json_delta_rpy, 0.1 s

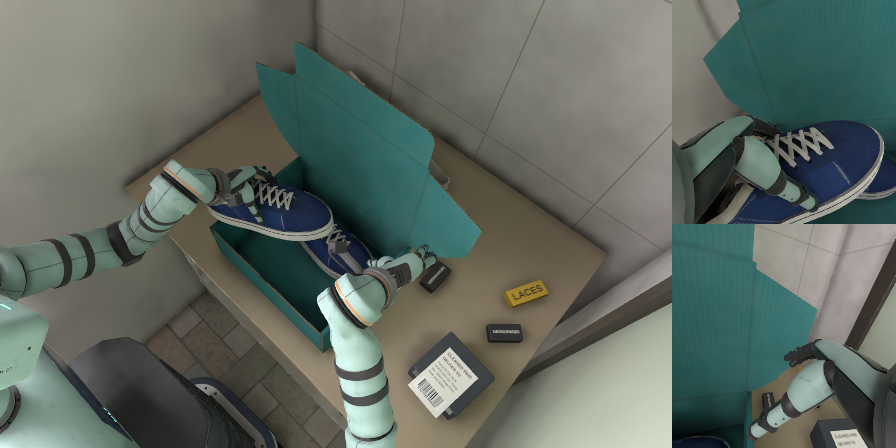R 587 -209 258, 45 38 -81, 78 -62 14, 81, tips 13 -10 103, 18 89 104, 3 90 105. L 534 70 218, 22 -45 -87, -88 -47 2, 78, tips 12 7 104, 17 -83 105, 3 -85 105. Base. Camera 252 -346 990, 37 31 -87, 65 -76 1

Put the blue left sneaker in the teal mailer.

{"right": {"position": {"x": 0.0, "y": -0.3, "z": -0.1}}, "left": {"position": {"x": -3.9, "y": -19.0, "z": -6.7}, "rotation": {"roll": 0.4, "pitch": 0.4, "yaw": -3.9}, "grip": 0.79}}
